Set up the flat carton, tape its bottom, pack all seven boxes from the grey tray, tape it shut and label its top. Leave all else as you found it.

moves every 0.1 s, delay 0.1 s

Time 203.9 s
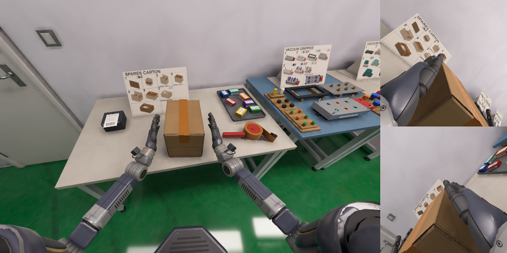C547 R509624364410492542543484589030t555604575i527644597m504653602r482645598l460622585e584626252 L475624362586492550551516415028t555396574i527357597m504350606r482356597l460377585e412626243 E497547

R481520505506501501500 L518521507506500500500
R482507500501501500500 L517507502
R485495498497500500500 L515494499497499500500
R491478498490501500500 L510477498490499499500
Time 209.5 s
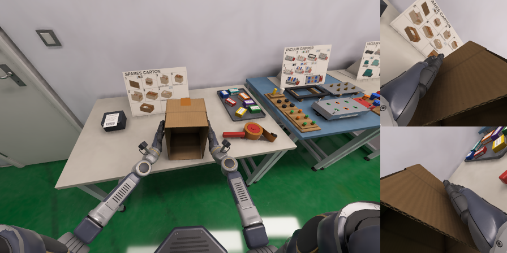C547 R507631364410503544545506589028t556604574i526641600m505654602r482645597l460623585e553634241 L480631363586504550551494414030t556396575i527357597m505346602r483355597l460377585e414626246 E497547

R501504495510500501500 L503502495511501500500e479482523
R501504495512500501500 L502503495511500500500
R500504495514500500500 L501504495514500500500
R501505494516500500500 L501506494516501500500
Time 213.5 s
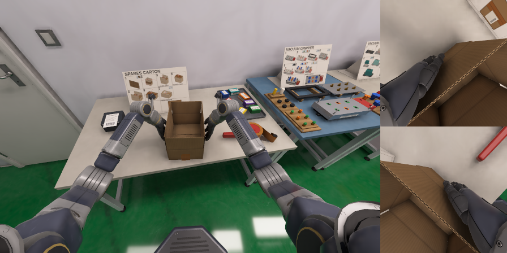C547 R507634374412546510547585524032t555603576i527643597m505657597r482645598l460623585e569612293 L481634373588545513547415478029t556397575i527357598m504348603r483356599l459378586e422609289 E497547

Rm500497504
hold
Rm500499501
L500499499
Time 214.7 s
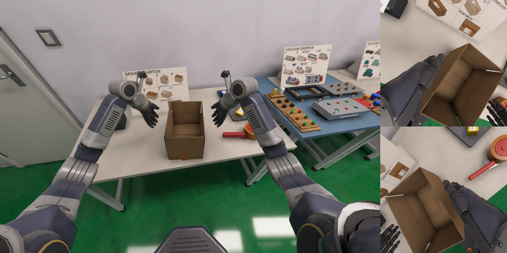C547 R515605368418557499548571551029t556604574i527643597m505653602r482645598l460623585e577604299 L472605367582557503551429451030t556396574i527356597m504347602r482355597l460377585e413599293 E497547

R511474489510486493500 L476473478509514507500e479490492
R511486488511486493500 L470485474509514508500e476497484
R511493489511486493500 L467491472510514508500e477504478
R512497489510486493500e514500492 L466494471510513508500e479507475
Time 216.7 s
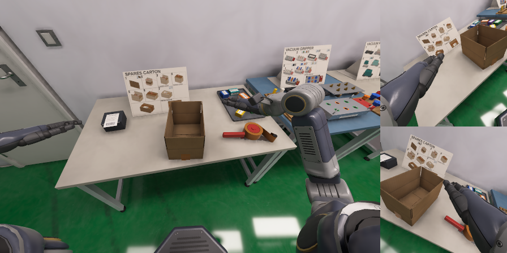C547 R542593345469595501476491597029t556604574i527643597m505653602r482645598l460623585e600604280 L398589307531595504485509402030t556396574i527356597m504347602r482355597l460377585e385602232 E497547

R512499488511487493500 L466500470509514508500
R512500488510486493500 L465500469509513508500
R512500488510486492500 L465500469510513509500
R512499487511486492500 L466499470510514509500
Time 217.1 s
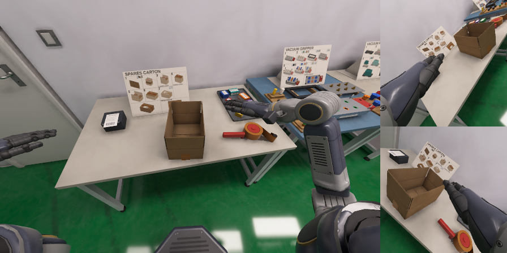C547 R548593340478597512455480587029t556604574i527643597m505653602r482645598l460623585e601607273 L383589295521597514464521409030t556396574i527356597m504347602r482355597l460377585e388603225 E497547

R511499488510487493500 L468499471509513508500
R508500492506492496500 L479500481505508505500
R503500497502497499500 L493500493
R501500500 L500500499500501501500
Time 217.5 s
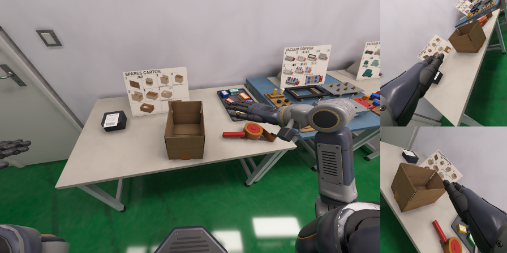C547 R552593337484597521441474576029t556604574i527643597m505653602r482645598l460623585e602610267 L371589286515596522449527418030t556396574i527356597m504347602r482355597l460377585e388602222 E497547

L502499500500500501500
hold
hold
hold
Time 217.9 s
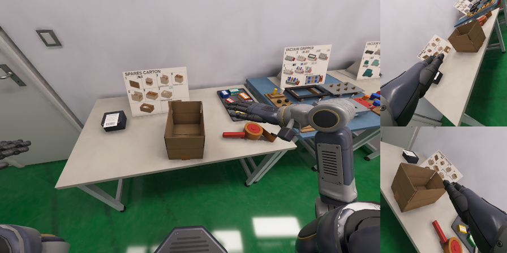C547 R551593337484597520441474576029t556604574i527643597m505653602r482645598l460623585e602610267 L371589286514597522448526418030t556396574i527356597m504347602r482355597l460377585e387602222 E497547

L500500499
Rt502499500i500499501
Rt517484509i498492509m500495505r500499502
Rt522456528i496482517m500482515r502491509l501498503
Rt504427543i495473521m499465521r503484514l504495506
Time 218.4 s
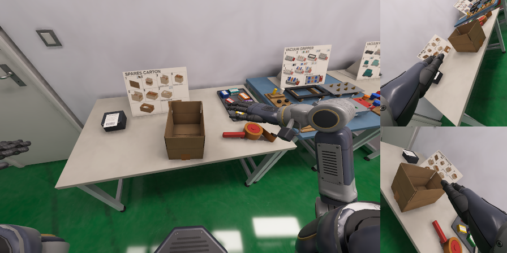C547 R551593337484597520441474576034t566596579i526639602m505650605r482644599l460623585e602610267 L371589286514597522449526418030t556396574i527356597m504347602r482355597l460377585e387602222 E497547

Rt462411542i496474517m499466516r504474518l508489512
Rt440424523m500473508r503478513l509487512
Ri499489505m500486503r502484508l506491508
Rt476479497r501488504
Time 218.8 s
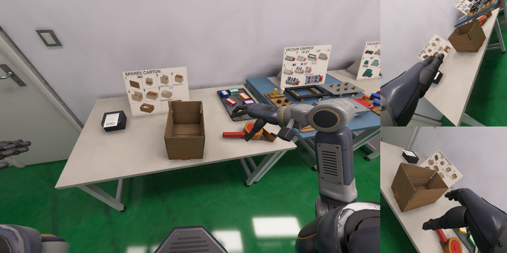C547 R551593337484597520441474576095t530500626i521610622m504611624r487617618l469610598e602610267 L371589286514597522449526418030t556396574i527356597m504347602r482355597l460377585e387602222 E497547

Rt492493497l502495503
Rt497498499m500499500 B501499501
B503494505
B506486510
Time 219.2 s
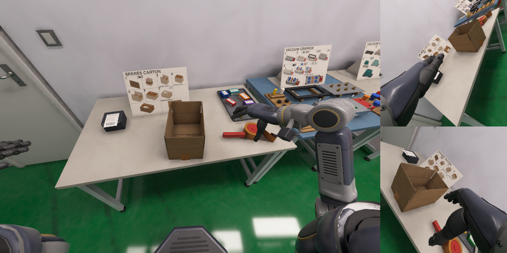C547 R552593337484597520441474576096t516488623i521606624m504606625r487607621l472602604e602610267 L371590286514597522449526418030t556396574i527356597m504347602r482355597l460377585e387602222 E497547

B509478515
B513470520
B517463526
B520458531
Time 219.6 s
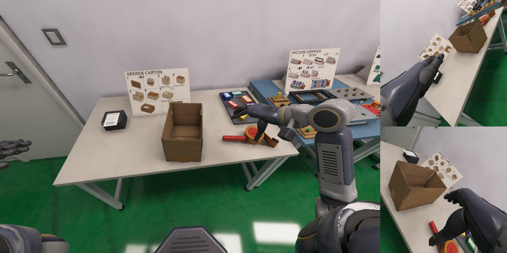C547 R552593337484597520441474576096t516488623i521606624m504606625r487607621l473601604e601610265 L372589286514597522449526418030t556396574i527356597m504347602r482355597l460377585e386602222 E497547

B522453534
B524448538
R501500499 B527443541
B529440543
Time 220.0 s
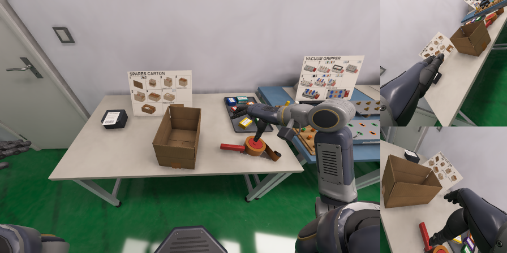C547 R552593337484597520441474576096t516488623i521606624m504606625r487607621l473601604e600610264 L371590286514597522449526418030t556396574i527356597m504347602r482355597l460377585e385602222 E497547

B530438544
B530438545
B530437546
B530438546
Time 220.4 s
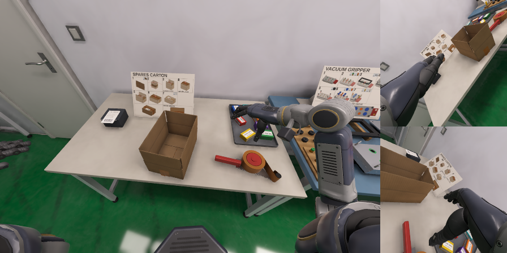C547 R551593337484597520441474576096t515488623i521606624m504606625r487607621l473601604e599610263 L371589286514597522449526418030t556396574i527356597m504347602r482355597l460377585e384602222 E497547

B529439544
B528442542
B526445539
B524450536
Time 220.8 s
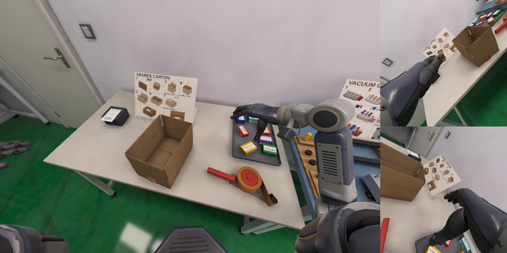C547 R551593337484597520441474576096t515488623i521606624m504606625r487607621l473602604e599610264 L371589286514597522449526418030t556396574i527356597m504347602r482355597l460377585e384602222 E497547

B521455533
B518460529
B515466524
B512474519
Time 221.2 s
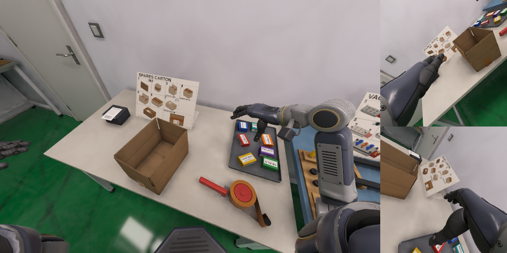C547 R551593337484597520441474576096t515488623i521606624m504606625r487607621l473602604e600610265 L371589285514597522449526418030t556396574i527356597m504347602r482355597l460377585e385602221 E497547

B508482513
B505489508
hold
hold
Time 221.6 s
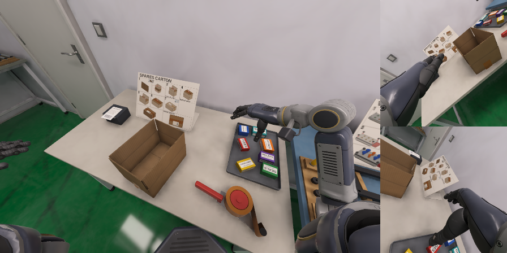C547 R551593337484597520441474576096t515488623i521606624m504606625r487607621l473602604e601610266 L371589285514597522448526418030t556396574i527356597m504347602r482355597l460377585e387602221 E497547

hold
hold
hold
R517514502495495498500t500504501i500498501m500499500r500497500l499498501
